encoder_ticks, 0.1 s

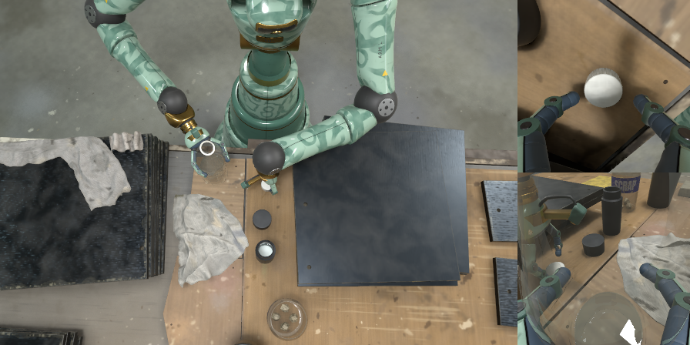R joints -7 51 -33 120 5 -10 120, 339 -110 105, 74 60 -32, 63 -77 2, 51, tips 0 -30 96, 0 31 96. L joints 46 18 -71 90 -134 91 -86, 351 9 33, 0 0 -100, -87 -50 0, 40, tips 0 28 97, 0 -23 96. Torso joints 449. Camera 625 4 978, -30 -2 -95, -5 100 0
1972,2632,1676,3419,2102,1931,3408,51,0,-30,96,0,31,96,2575,2250,1245,3073,527,3086,1071,40,0,28,97,0,-23,96,449

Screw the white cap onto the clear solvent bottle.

1974,2631,1672,3415,2102,1931,3408,36,0,-13,94,0,10,94,2569,2246,1238,3055,520,3068,1064,39,0,30,97,0,-30,97,449
